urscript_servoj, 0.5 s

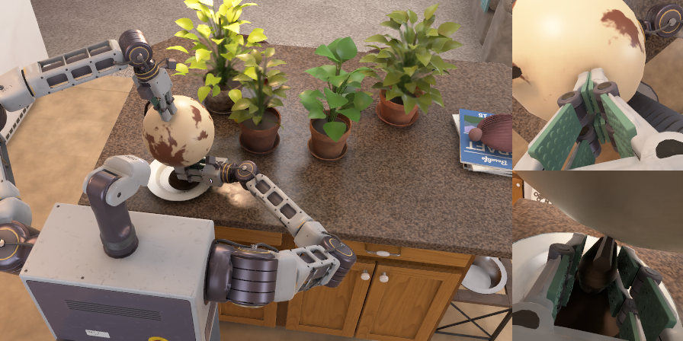R joints 41 36 -59 90 -58 34 -74, 609 39 57, 22 95 -22, 97 -23 -1, 35. L joints 116 35 -97 95 -66 82 38, 572 54 327, 10 -23 -97, -37 -91 18, 0. Torso joints 404. Camera -557 -336 1339, 68 8 -73, 13 -99 1
servoj([0.7114, 0.6229, -1.0246, 1.5747, -1.0137, 0.5933, -1.2888]) # right
rq_move(175) # right
servoj([2.0285, 0.6150, -1.6932, 1.6512, -1.1547, 1.4287, 0.6603]) # left
rq_move(255) # left
set_torso([0.404])

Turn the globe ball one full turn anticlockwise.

servoj([0.7088, 0.6293, -1.0270, 1.5868, -1.0240, 0.5846, -1.2935]) # right
rq_move(255) # right
servoj([1.9916, 0.4647, -1.6868, 1.4398, -1.1526, 1.4428, 0.6014]) # left
rq_move(254) # left
